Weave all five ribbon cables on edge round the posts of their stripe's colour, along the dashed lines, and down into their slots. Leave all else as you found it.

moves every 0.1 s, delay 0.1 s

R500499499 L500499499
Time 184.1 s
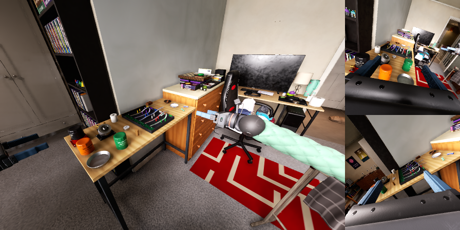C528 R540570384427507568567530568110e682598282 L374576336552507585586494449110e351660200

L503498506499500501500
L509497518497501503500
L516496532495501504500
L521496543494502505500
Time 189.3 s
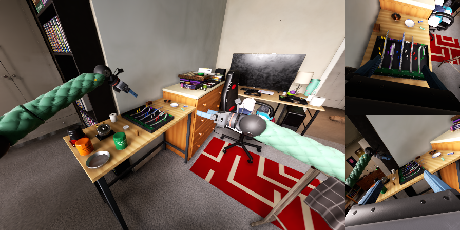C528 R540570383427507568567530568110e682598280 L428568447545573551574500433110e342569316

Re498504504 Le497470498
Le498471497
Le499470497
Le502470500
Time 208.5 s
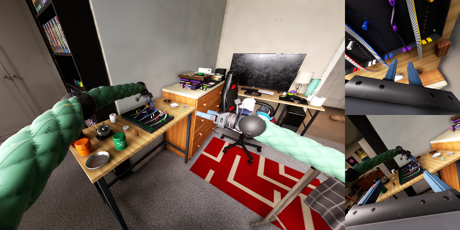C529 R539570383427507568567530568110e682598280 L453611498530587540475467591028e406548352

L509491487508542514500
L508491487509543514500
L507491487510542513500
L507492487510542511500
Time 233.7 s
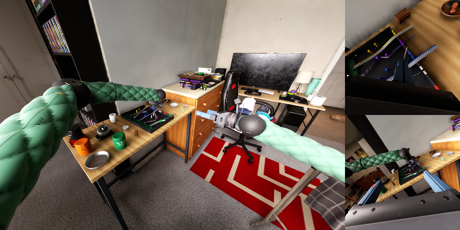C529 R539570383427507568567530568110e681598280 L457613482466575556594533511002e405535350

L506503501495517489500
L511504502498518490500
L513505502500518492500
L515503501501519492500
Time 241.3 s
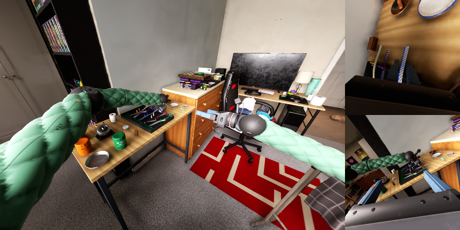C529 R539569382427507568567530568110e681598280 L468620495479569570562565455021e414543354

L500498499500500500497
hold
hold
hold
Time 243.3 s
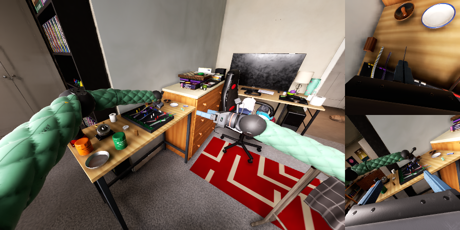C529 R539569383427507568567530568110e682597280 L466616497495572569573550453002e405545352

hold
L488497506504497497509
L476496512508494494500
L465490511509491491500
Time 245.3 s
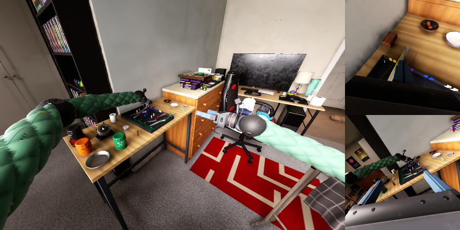C529 R539570383427507568567530568110e682597280 L445614503517564575592517464002e386553346

L526503493496517493500
L519499488494518496500
L517499486493519497500
L517499484492519499500
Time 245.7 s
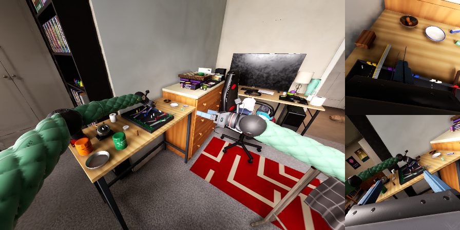C529 R539570382427507568567530568110e682597280 L456617501539566564582507443002e388564347

L518499483492518499500
L516499486495513500500
L510499490498506500500
L505498494
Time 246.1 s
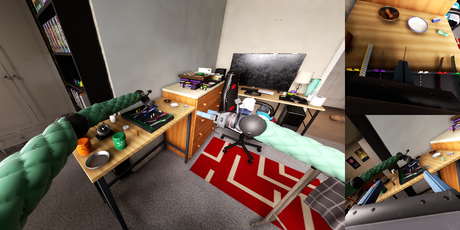C529 R539570383427507568567530568110e682597279 L462617496552571548568500427002e393570348

hold
hold
hold
hold
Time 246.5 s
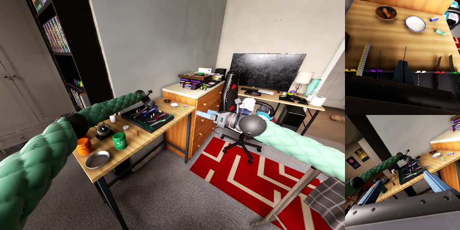C529 R539570383427507568567530568110e682597280 L463617495552571548568500426002e393570349

L500500499499500501490
L500503500498500501500
L501505501497499503500
L501507502496499505500
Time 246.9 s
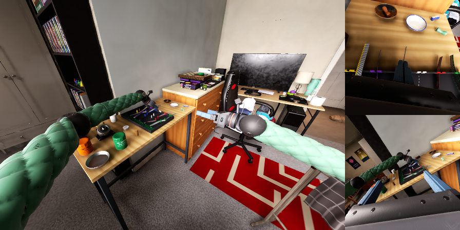C529 R539570383427507568567530568110e682597280 L464619496551572546568499426002e394570349

L502508502492498508500
L501508502490497510500
L502504500493498508500
hold
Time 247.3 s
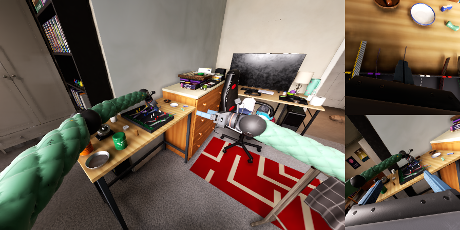C529 R539570383427507568567530568110e682597279 L465623497541582539570499428002e405567353

hold
R498498498 L498498498
L500498499499499501509
R500499499 L501499499497499503500
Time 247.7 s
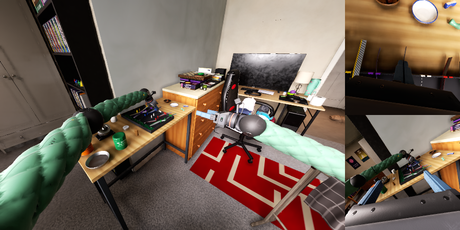C529 R539570382427507568567530568110e682598280 L464623497539583538570500429002e408566353

L502500498494499506500
L501501498493499507509
L501500497494499506500
R499498498 L500499496497500504500
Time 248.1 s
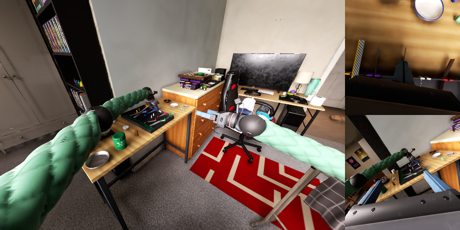C529 R539570383427507568567530568110e682598280 L465624498532589532571499430002e418565355

R499498498 L500498496499500502519
hold
L500498495
hold
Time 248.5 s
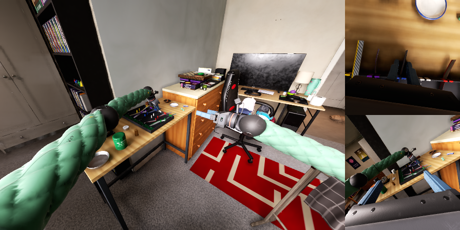C529 R539570382427507568567530568110e681598280 L465624498530591530571500430021e424565356

hold
hold
L499498495
hold
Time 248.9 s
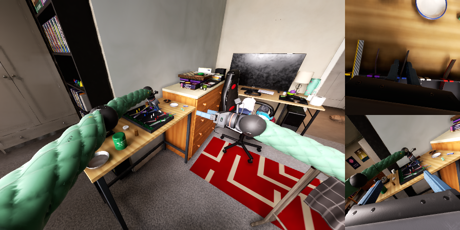C529 R539570382427507568567530568110e681598280 L465624498530591530571500430021e424565356

hold
L500497496
hold
L498492494
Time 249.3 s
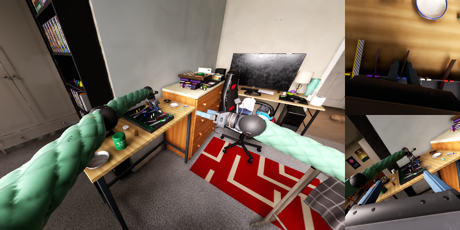C529 R539570382427507568567530568110e681598280 L465624498530591530571500430021e423565356

L494485492
L491477490
L490474490501500500500
L488475496505499505500
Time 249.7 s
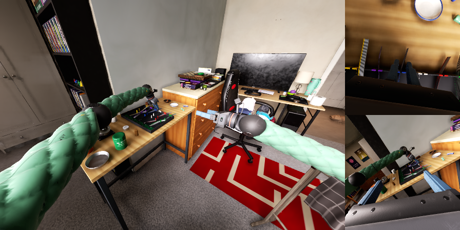C529 R539570382427507568567530568110e681598280 L463618496530591530571500430021e417562355

L485480504510498511500
R500499499 L480486512514497518500
L474489517518496524500
L473495518519496527500
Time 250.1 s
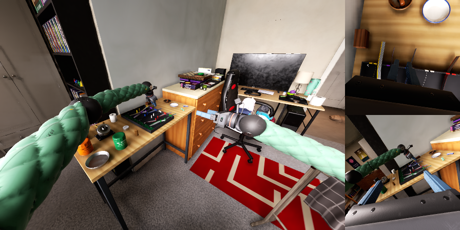C529 R539570383427507568567530568110e682597280 L456612499512589544571524434021e409554354

L473501516518496526500
L478505513514496522500
L484506508510497516500
L492503504506498509500
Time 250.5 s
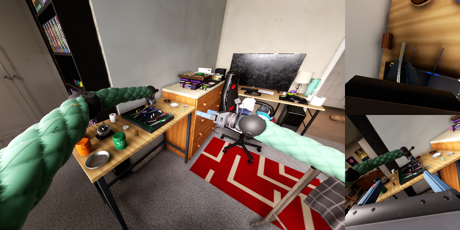C529 R539570383427507568567530568110e681598280 L447613506483577562562557446021e411548354

L495501500
hold
hold
L499498498
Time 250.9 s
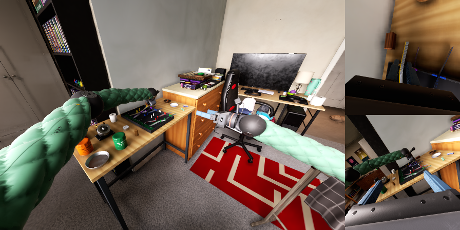C529 R539570382427507568567530568110e682598280 L445614507476572565558565450021e412548354

hold
L499499499
L499506506499499501500
L499514515498499502500
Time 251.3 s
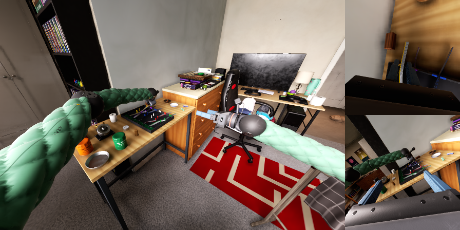C529 R539570383427507568567530568110e682597280 L445614507476572565558564450021e413548354

L500517515
R500499499 L497514510
L495506503
R498497497
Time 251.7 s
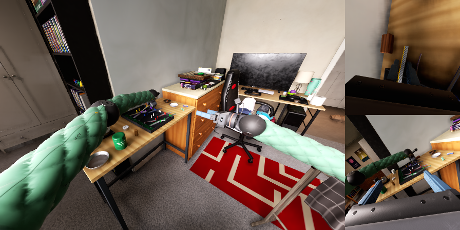C529 R539570383427507568567530568110e681597280 L444620513474573563557564449021e426558356

L499497496
L500497496500500500497
hold
hold
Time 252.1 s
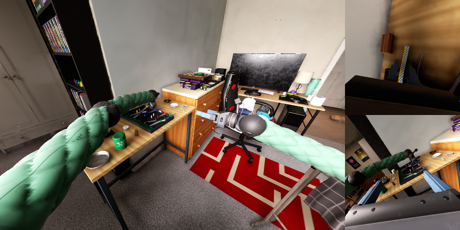C529 R539569382427507568567530568110e682598280 L444621514475573563557564449021e427560357

hold
L498497496500500500482
hold
R499499498
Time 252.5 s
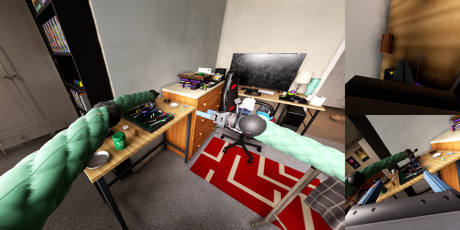C529 R539570382427507568567530568110e681598280 L444621514474573563557564449002e428560357

hold
L499496497502500499500
L498494497505499496500
L497491497508499494500
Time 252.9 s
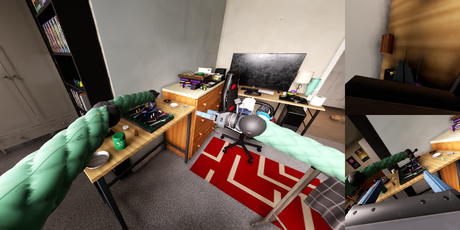C529 R539570382427507568567530568110e681598280 L444621514475572564558564450002e427560356

L497488496511499491500
L497487497512499490500
L497486497513498489500e483496497
L499488497512499489500e488497498
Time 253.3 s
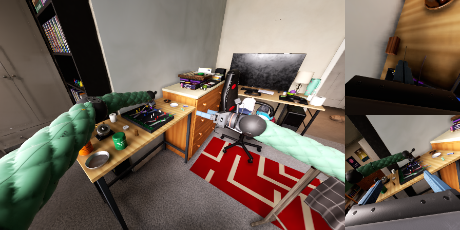C529 R539570382427507568567530568110e682597280 L443617514482565574567564461002e415554355

L499488497510499491500
L498491497507499493500
L499495497504500496500
hold
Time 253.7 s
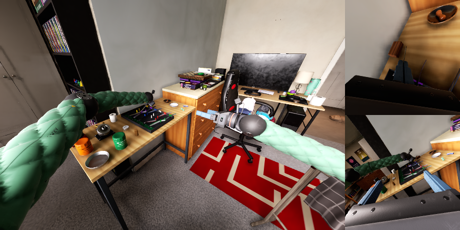C529 R539570382427507568567530568110e682597280 L443613514488556582574560470002e407549353

hold
hold
L490491501502496498509
L479482505503491496500
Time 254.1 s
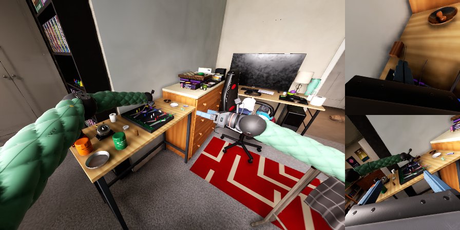C529 R539570382427507568567530568110e682597280 L442613514488556582575559470002e406549352

L468476505505487494500
L464476503507485493509
L462480500509484494500
L465484496509484495500
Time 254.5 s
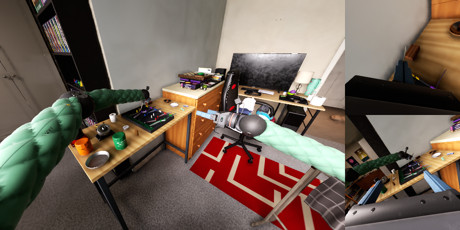C529 R539570382427507568567530568110e682597280 L429605516478551583583554490002e404547352

L464487493509485495500
L463487492509488495500
L465488487508498495500e475498492
L472491485507508496500e464496487
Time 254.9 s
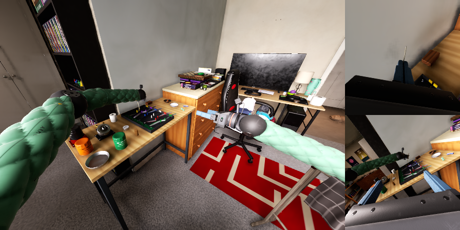C529 R539570382427507568567530568110e682597280 L415600514465542584587548512002e398545350

L488504499503514499500e487511497
L505520517498517502500e520528511
L516529524495517504500
L513528518494515505500
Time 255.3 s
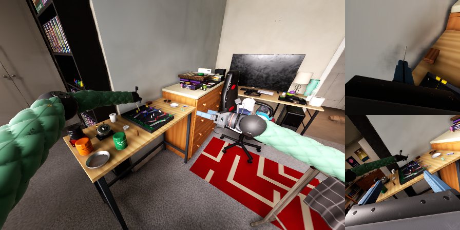C528 R540570383427507568567530568110e683597280 L413604517483541590588547495002e391546348

L516524508495515501500e525534510
R499497497 L525517501497515495500e514537506
L527511496499513492500
L522505495499510492500
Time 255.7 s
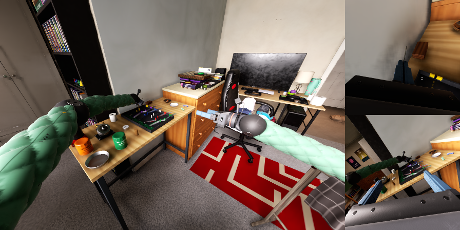C529 R539569382427507568567530568110e682597280 L421614521502547588586545474002e397556350

L517502495499508493500
L515501494499507493500
L515500493497509492500
L516499491494511491500
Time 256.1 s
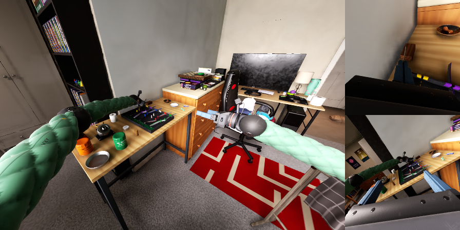C529 R539570383427507568567530568110e682597279 L428616521517548586586536463002e396563350

L515499489492513491500
L516498487491515491500
L515499485491515491500
L518499483490514492500
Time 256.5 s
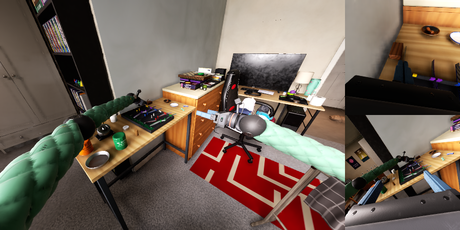C529 R539570383427507568567530568110e682597280 L434616518539554575581519444002e398573350

L516498485492510495500
L512497488496505498500
L506497491
hold
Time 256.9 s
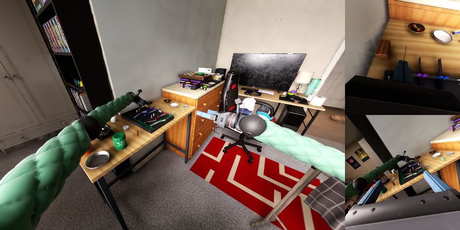C529 R539570383427507568567530568110e682597279 L440617514551557564575508434002e403575351

hold
hold
L500499497500500500490
L499502498500499500500
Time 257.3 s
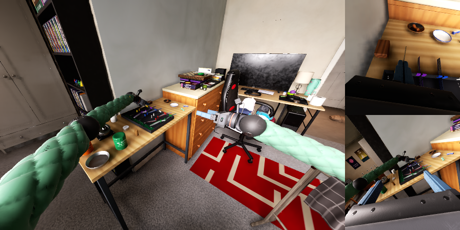C529 R539570383427507568567530568110e682597279 L440617514551557564575508434002e402575351

L500503498500499501500
L500503499500498502500
L500503500500497503500
L501504502500495505500
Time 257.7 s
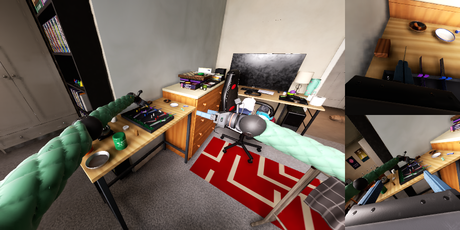C529 R539570383427507568567530568110e682597280 L440619515548558565576510435002e405575352

L503504503500493507500
L503503503499493508500
L501501500499495506500
L501499498
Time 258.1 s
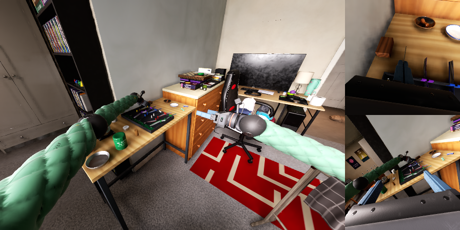C528 R539570383427507568567530568110e682597280 L441622518537563568580516442002e410573354

hold
L500497496
R499498498 L501497496501499500509
L501499498502497504500
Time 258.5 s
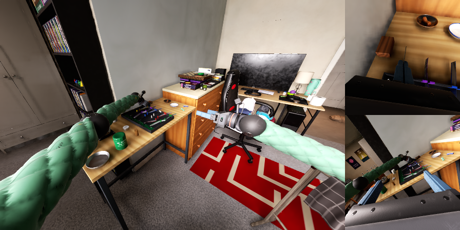C528 R539570383427507568567530568110e682597280 L441622518535564568580517442002e413573354

L501500500502495508500
L501499498501496506509
L501497496501498503519
R499499498 L500498494500500500500
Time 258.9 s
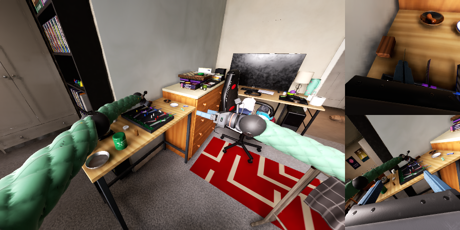C529 R539570383427507568567530568110e682597280 L441623519526566570581524447012e413571354

L501500491498501500500
hold
L501500492
hold
